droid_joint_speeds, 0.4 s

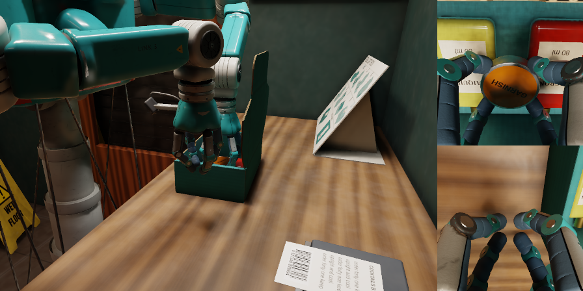R joints 62 30 -61 92 70 -91 17, 450 -87 109, -1 8 -100, 62 78 5, 15, tips 0 -14 123, 14 0 123, 0 14 123, -14 0 123. L joints 85 30 -105 92 86 -57 42, 424 92 40, 0 0 -100, -79 61 -1, 49, tips 0 31 123, 31 0 123, 0 -32 123, -31 0 123. Torso joints 480. Base. Camera 676 -546 340, -36 87 -35, 92 38 1

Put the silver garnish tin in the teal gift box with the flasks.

[0.00, 0.00, 0.00, 0.00, 0.00, 0.00, 0.00, 0.88, 0.000, 0.000, 0.000, 0.000, 0.000, 0.000, 0.000, 0.000, 0.000, 0.000, 0.000, 0.000, -0.02, -0.02, -0.01, -0.03, -0.01, 0.01, -0.01, 0.59, 0.000, 0.037, 0.012, 0.054, 0.000, 0.016, 0.000, -0.056, 0.018, -0.056, 0.000, 0.018, 0.000, 0.000, 0.000, 0.000]
